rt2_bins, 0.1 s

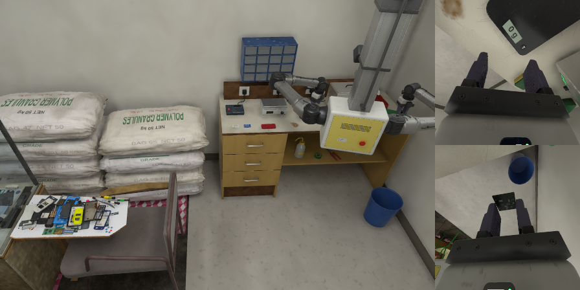R 427 -411 990, -1 0 -100, 19 -98 -1, 30. L 440 171 957, 6 6 -100, 83 -56 1, 64. Base. Camera -1530 445 2156, 73 18 -66, 23 -97 0

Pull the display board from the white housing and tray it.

0 136 117 120 128 128 128 182 128 128 128 128 128 128 82 128 128 128
